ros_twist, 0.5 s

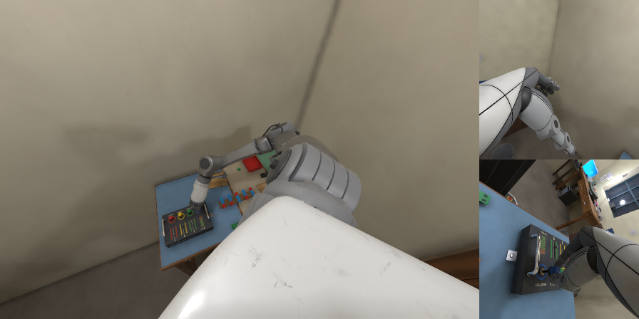R 465 -263 92, 34 16 -93, -43 90 0, 5, tips 16 35 134, 17 63 135, 7 49 68, -11 46 60. L 281 417 756, 50 -55 -67, -80 -60 -11, 104, tips 9 10 133, 25 -112 135, 7 -113 135, -11 -113 131. Base. Head -58 47. Camera 95 -66 822, 36 -57 -74, -84 -54 0

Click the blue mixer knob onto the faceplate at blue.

right_twist: {linear: {x: 0.000, y: 0.001, z: -0.025}, angular: {x: 0.00, y: 0.00, z: 0.00}}
right_gripper: {position: 0.000}
right_thumb: {thumb_x: 0.000, thumb_y: 0.001, thumb_z: -0.002}
right_index: {index_x: 0.000, index_y: 0.000, index_z: 0.000}
right_middle: {middle_x: 0.000, middle_y: 0.000, middle_z: 0.000}
right_ring: {ring_x: 0.000, ring_y: 0.000, ring_z: 0.000}
left_twist: {linear: {x: 0.000, y: 0.000, z: 0.000}, angular: {x: 0.00, y: 0.00, z: 0.00}}
left_gripper: {position: 0.104}
left_thumb: {thumb_x: 0.000, thumb_y: 0.000, thumb_z: 0.000}
left_index: {index_x: 0.000, index_y: 0.000, index_z: 0.000}
left_middle: {middle_x: 0.000, middle_y: 0.000, middle_z: 0.000}
left_ring: {ring_x: 0.000, ring_y: 0.000, ring_z: 0.000}
cmd_vel: {linear: {x: 0.000, y: 0.000}, angular: {z: 0.000}}
head: {pan: 0.00, tilt: 0.00}
